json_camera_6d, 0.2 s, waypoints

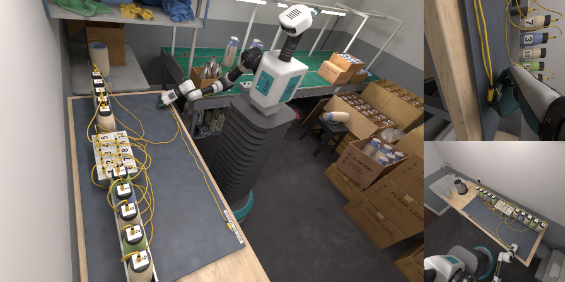R -330 -235 1392, -69 20 70, -56 47 -68, 0, tips 17 37 104, 19 60 105, 6 44 66, -9 40 59, -21 40 54. Base. Camera 870, 21 -70 -68
{"arm": {"position": [-0.330, -0.235, 1.392], "rotation": [0.467, 0.858, 0.215, -0.557, 0.474, -0.682], "gripper": 0.000, "thumb": [0.017, 0.037, 0.104], "index": [0.019, 0.060, 0.105], "middle": [0.006, 0.044, 0.066], "ring": [-0.009, 0.040, 0.059], "little": [-0.021, 0.040, 0.054]}, "base": [0.000, 0.000, 0.000]}

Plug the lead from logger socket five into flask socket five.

{"arm": {"position": [-0.329, -0.236, 1.397], "rotation": [0.474, 0.854, 0.216, -0.566, 0.483, -0.668], "gripper": 0.000, "thumb": [0.020, 0.047, 0.099], "index": [0.020, 0.049, 0.102], "middle": [0.006, 0.044, 0.065], "ring": [-0.009, 0.041, 0.057], "little": [-0.021, 0.040, 0.053]}, "base": [0.000, 0.000, 0.000]}
